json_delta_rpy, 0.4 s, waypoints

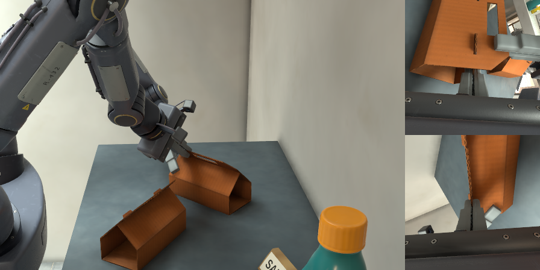R 484 58 111, 61 42 -67, -55 -38 -74, 1. L 467 82 59, 7 -88 -46, -59 -41 69, 1. Base. Camera 209 -1032 581, 26 90 -36, 96 -28 0

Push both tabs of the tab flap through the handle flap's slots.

{"right": {"position": {"x": 2.0, "y": -0.1, "z": -1.0}, "rotation": {"roll": -1.3, "pitch": 1.5, "yaw": -0.5}, "grip": 0.20}, "left": {"position": {"x": 0.0, "y": 1.1, "z": 0.1}, "rotation": {"roll": -0.6, "pitch": 0.2, "yaw": 0.0}, "grip": 0.20}}
